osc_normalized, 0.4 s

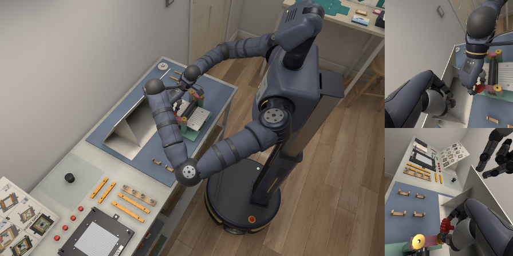R 494 54 180, 4 9 -99, 70 71 9, 17, tips 15 25 124, 15 69 125, 6 45 63, -10 43 56, -22 42 51. L 534 118 317, 0 0 -100, -47 88 0, 0, tips 15 -38 124, 17 -56 126, 6 -44 74, -10 -40 66, -22 -39 59. Base. Camera 235 812 1194, 11 -56 -82, -97 -25 4

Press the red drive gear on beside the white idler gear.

[-0.155, -0.376, 0.061, 0.248, 0.202, -0.323, 0.96, 0.000, 0.000, 0.000, 0.000, 0.000, 0.000, 0.000, 0.000, 0.000, 0.000, 0.000, 0.000, 0.000, 0.000, 0.000, -0.159, -0.169, -0.315, -0.002, 0.002, -0.329, 0.99, 0.000, 0.000, 0.000, 0.000, 0.000, 0.000, 0.000, 0.000, 0.000, 0.000, 0.000, 0.000, 0.000, 0.000, 0.000, 0.000, 0.000, 0.000]
